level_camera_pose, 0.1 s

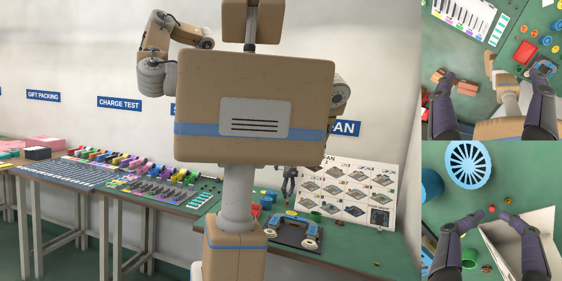R 421 505 1366, 1 100 -1, 69 0 73, 24, tips 0 -20 146, 0 20 146. L -52 100 1252, 0 100 0, 99 0 11, 126, tips 0 75 146, 0 -74 147. Base. Camera 558, 1 18 98, 100 -7 0
R605626591501600499569500573024t500500500i500500500 L487525563500600500599500511126t500500500i500500500 B500500500

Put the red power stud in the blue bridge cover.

R606628591500600500569500573024
